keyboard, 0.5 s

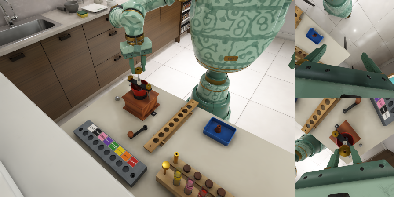R -56 428 618, 1 100 -1, -93 0 -36, 34. L 519 346 492, 1 100 0, 99 -1 -13, 110. Base. Camera 654, -3 70 72, 100 4 0

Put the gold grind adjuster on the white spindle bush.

R> a1 f3 s1 x10
